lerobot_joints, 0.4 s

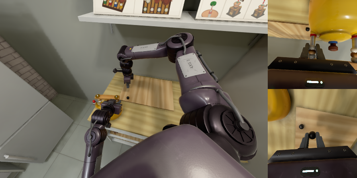R joints 105 40 -123 76 -69 16 -110, 568 -303 118, 1 0 -100, 83 -56 1, 21. L joints -3 -7 -37 110 -10 -57 -4, 464 -154 135, 55 -62 -57, 75 67 0, 21. Torso joints 799. Base. Head -35 48. Camera 120 -47 648, 55 -38 -75, -57 -82 0
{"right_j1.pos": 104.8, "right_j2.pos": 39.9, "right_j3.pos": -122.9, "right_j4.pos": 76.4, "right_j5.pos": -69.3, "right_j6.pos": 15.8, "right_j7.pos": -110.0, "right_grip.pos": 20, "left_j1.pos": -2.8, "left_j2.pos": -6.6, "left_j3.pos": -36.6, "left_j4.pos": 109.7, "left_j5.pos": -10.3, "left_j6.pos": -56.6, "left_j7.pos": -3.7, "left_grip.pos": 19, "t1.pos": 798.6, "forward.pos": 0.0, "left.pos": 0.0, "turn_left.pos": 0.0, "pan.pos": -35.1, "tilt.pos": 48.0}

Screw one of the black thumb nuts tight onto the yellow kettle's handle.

{"right_j1.pos": 111.1, "right_j2.pos": 38.6, "right_j3.pos": -121.5, "right_j4.pos": 85.2, "right_j5.pos": -73.3, "right_j6.pos": 17.7, "right_j7.pos": -119.2, "right_grip.pos": 0, "left_j1.pos": -2.7, "left_j2.pos": -6.7, "left_j3.pos": -36.6, "left_j4.pos": 109.5, "left_j5.pos": -10.2, "left_j6.pos": -56.7, "left_j7.pos": -3.7, "left_grip.pos": 0, "t1.pos": 798.5, "forward.pos": -0.1, "left.pos": 0.0, "turn_left.pos": 0.0, "pan.pos": -35.0, "tilt.pos": 47.9}
